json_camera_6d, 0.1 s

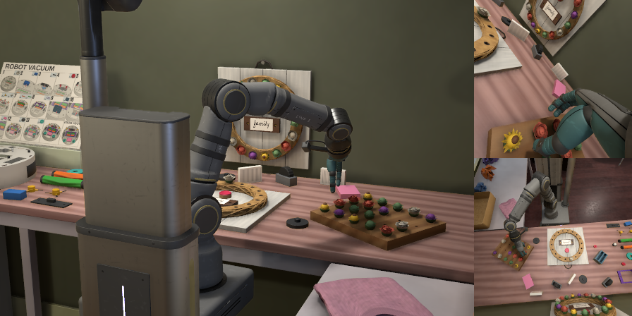R 259 73 1765, 0 97 25, 25 -24 94, 49, tips 12 8 105, 20 70 106, 5 70 105. Base. Camera 1381, 0 -97 -25
{"arm": {"position": [0.259, 0.073, 1.765], "rotation": [-0.968, -0.063, 0.242, 0.250, -0.244, 0.937], "gripper": 0.049, "thumb": [0.012, 0.008, 0.105], "index": [0.020, 0.070, 0.106], "middle": [0.005, 0.070, 0.105]}, "base": [0.000, 0.000, 0.000]}

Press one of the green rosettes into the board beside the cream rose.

{"arm": {"position": [0.302, 0.094, 1.738], "rotation": [-0.964, -0.067, 0.256, 0.264, -0.244, 0.933], "gripper": 0.050, "thumb": [0.012, 0.008, 0.105], "index": [0.020, 0.070, 0.106], "middle": [0.005, 0.070, 0.105]}, "base": [0.000, 0.000, 0.000]}
